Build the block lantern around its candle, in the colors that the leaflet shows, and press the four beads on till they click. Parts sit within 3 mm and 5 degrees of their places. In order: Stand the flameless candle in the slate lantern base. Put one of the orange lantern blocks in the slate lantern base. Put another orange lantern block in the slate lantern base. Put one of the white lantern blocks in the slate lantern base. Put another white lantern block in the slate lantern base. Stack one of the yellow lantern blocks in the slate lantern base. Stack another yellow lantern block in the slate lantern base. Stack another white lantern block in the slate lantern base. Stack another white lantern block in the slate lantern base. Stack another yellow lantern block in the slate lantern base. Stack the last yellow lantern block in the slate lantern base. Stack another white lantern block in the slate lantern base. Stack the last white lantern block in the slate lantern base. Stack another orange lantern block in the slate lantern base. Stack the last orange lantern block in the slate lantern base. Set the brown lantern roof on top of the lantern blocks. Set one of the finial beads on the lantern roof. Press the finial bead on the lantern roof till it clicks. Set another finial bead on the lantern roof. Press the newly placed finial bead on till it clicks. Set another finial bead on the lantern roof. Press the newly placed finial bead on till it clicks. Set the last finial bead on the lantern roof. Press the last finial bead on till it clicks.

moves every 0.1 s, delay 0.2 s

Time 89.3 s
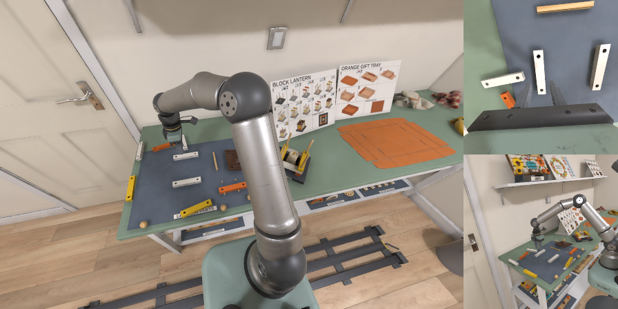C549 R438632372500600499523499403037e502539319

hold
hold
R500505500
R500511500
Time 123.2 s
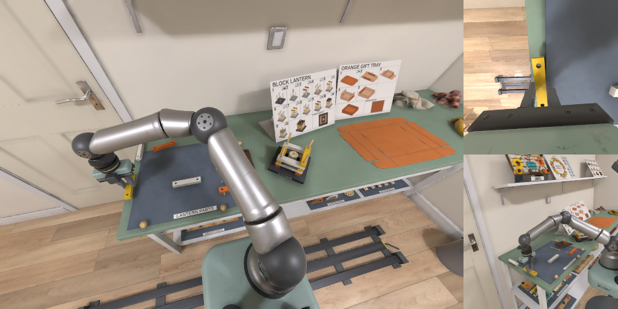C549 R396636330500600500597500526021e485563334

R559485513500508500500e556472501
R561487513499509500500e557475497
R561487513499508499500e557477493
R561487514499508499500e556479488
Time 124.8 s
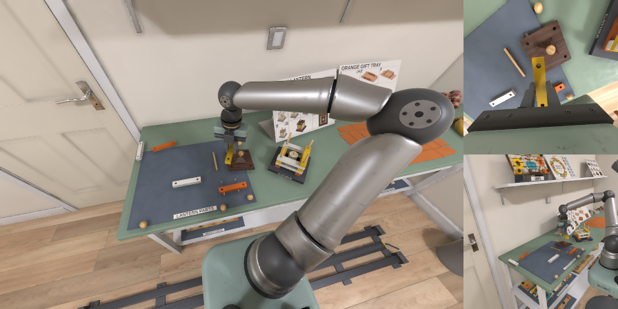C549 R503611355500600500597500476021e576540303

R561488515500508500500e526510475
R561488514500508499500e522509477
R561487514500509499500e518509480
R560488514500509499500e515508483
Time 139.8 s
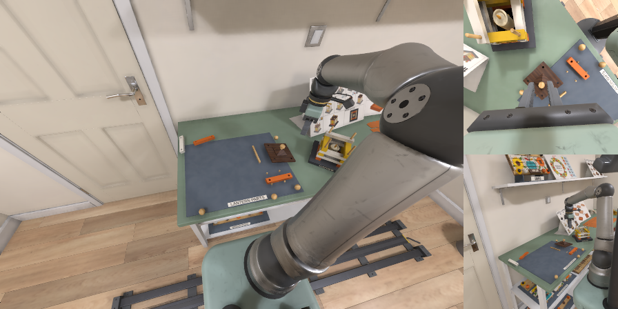C549 R570602371500600500452500412026e554524285

hold
R490502501500495499511
R478504503500490499500
R462506507500482498500
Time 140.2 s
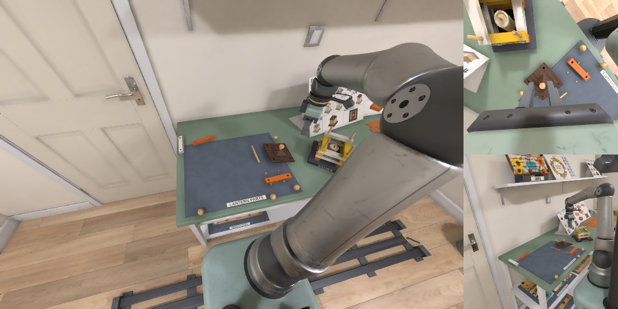C549 R570603371500600500453500412028e553523285

R449509509500475497500
R441510509500472496500e493500509
R440510509500472496500e497503513
R440510510499472496500e499505519
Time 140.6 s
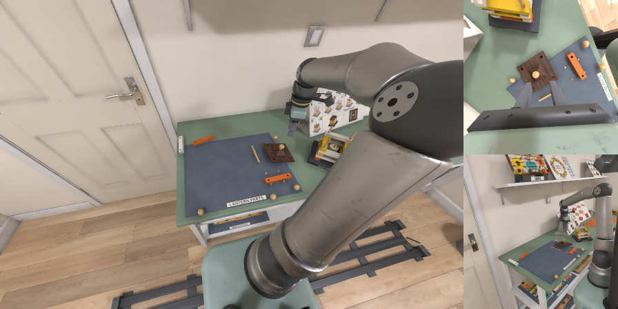C549 R551606374505600500483501401037e550523288

R439510510499471496500e499507525
R439511510498471496500e498510530
R439511509498472496500e496513535
R439510510498472496500
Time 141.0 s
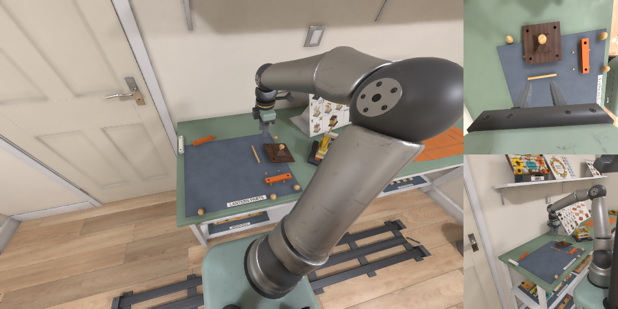C549 R524610379511599502527499404037e549526299

R440510510497471496500
R439511510496471496500e482522543
R440510509496472496500e477525542
R440510509496472496500e470526540
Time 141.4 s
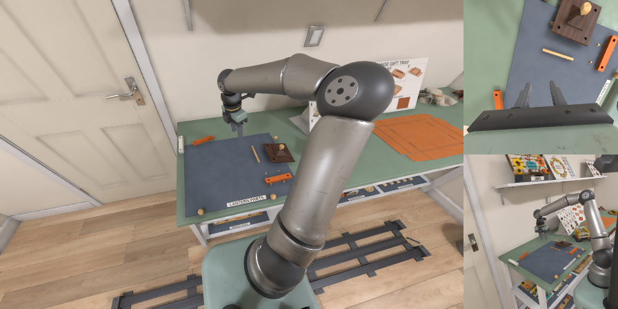C549 R496615383516599503566492425037e543535317

R439511510496472495500e463528538
R439511510496472495500e458530534
R439510510495472495500e453533529
R440510510494472495500e448535523
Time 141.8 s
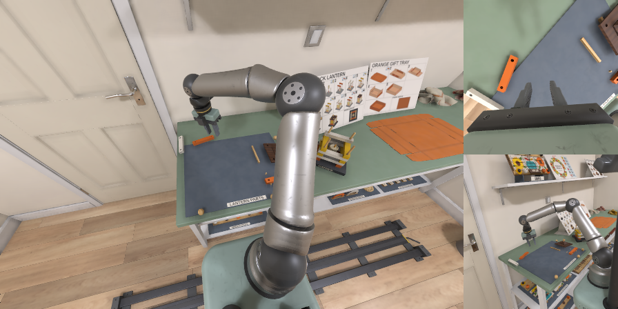C549 R469620387522597505590482461037e526548335

R440511509494473495500e444536516
R443513508494473495500e443538511
R450516508495475496500
R468519506497485498500
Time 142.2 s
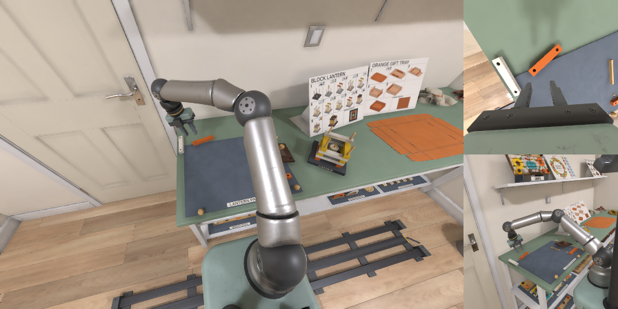C549 R442624391527596506596473504037e501564343

R487519503499495499500
R498512502
hold
hold
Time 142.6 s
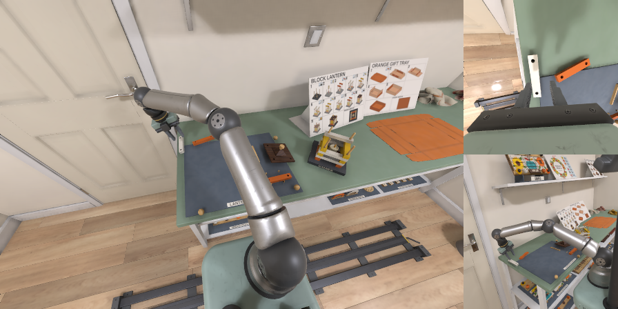C549 R430633393529595507592470524037e491573343

hold
hold
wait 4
R499505500
R497511499501500500500
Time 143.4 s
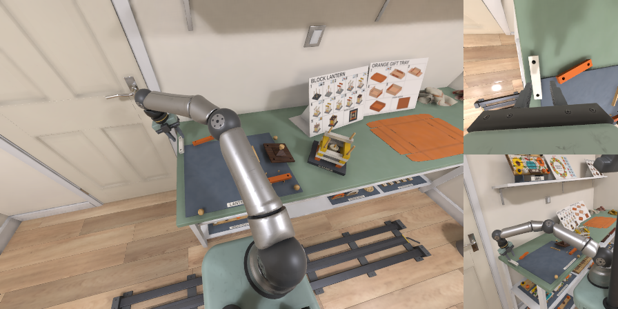C549 R430633393529595507592470524037e491572343

R498517499
R501520500
R503519501
R503513500
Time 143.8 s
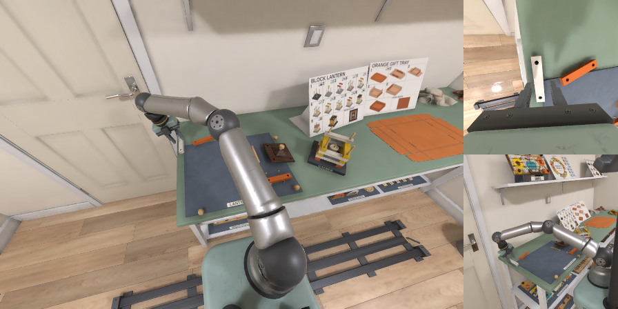C549 R430638393529595508592470523037e491574344

R502506500
hold
hold
R500500500500500500463
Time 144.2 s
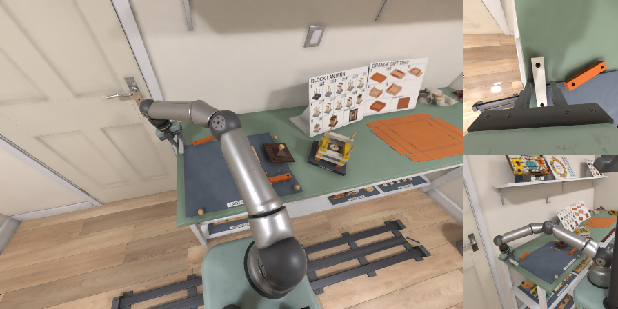C549 R431643393529595508592470523037e492575345

Re501503502
hold
hold
hold
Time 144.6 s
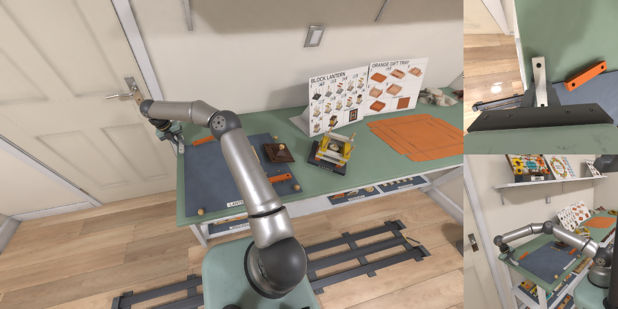C549 R431643393529595508592470523021e493576346

hold
R500490500
R504479500500499500500
R522474496499497501500
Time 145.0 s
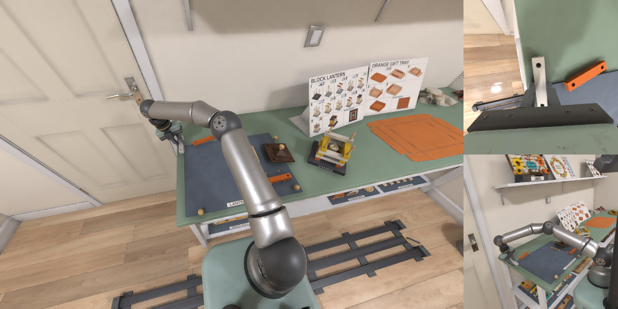C549 R431641393529595508592470523021e493575345

R542475493498495502500e549469500
R555480491497493502500
R559486490496492502500
R561488489496493502500e562472487
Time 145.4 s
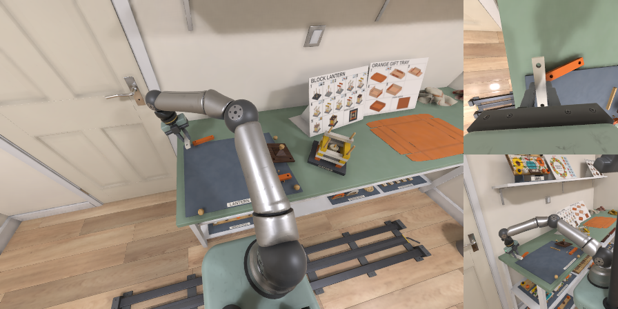C549 R447631390526596508591472531021e511562344

R562488489497493503500e561475483
R562489489497492503500e558477478
R562489489496492502500e555480474
R562489490497492502500e552483471
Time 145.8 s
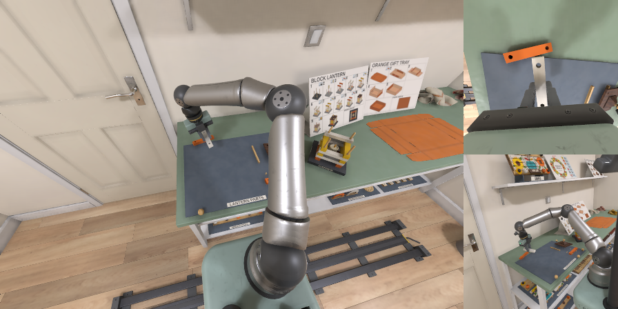C549 R474626386521597507588478543021e537550336

R562488489497492502500e550486468
R561488489497492502500e547489466
R561489490497492502500e545493464
R562489490498492503500e544496463
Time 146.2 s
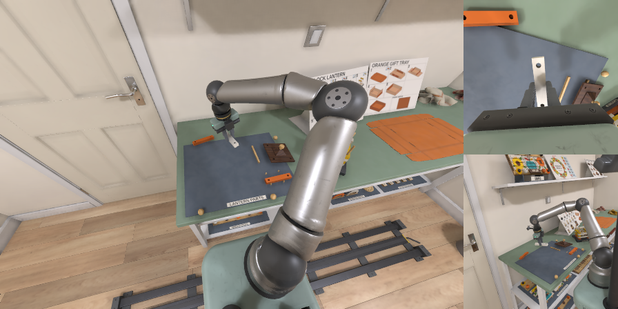C549 R502621381517598505582483554021e560544322

R562489490498492503500e542500463
R561489489498492502500e539504464
R561489489498492502500e536507465
R561488490498492502500e534510465
